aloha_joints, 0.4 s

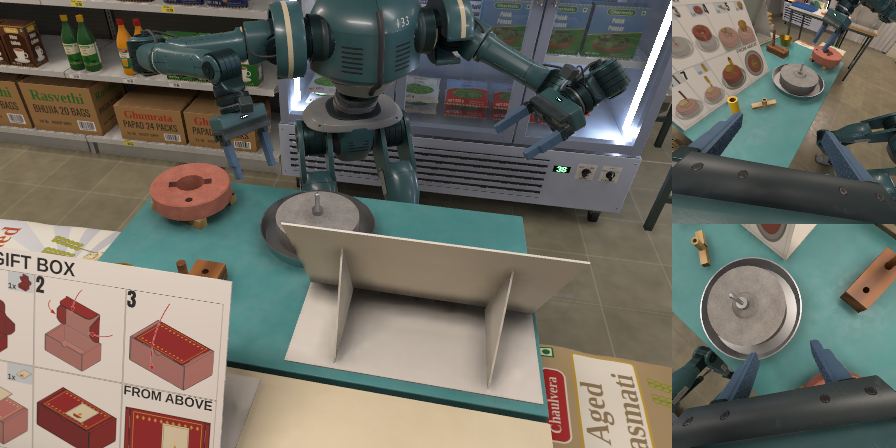R joints -11 89 22 127 -88 77 8, 388 -337 148, 34 19 -92, 49 -87 1, 71. L joints 57 46 -32 87 -66 87 -56, 504 181 213, 2 -85 -52, -100 0 -4, 110. Torso joints 315. Base. Camera 1326 -375 722, -77 17 -62, 22 98 0
[0.997, 0.803, -0.558, 1.525, -1.152, 1.519, -0.974, 1.00, -0.190, 1.551, 0.381, 2.217, -1.531, 1.337, 0.134, 0.65, 0.315, 0.000, 0.000, 0.000]

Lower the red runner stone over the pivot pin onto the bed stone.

[0.999, 0.802, -0.559, 1.525, -1.152, 1.520, -0.972, 1.00, -0.231, 1.385, 0.503, 2.004, -1.579, 1.735, -0.321, 0.76, 0.314, 0.000, 0.000, 0.000]
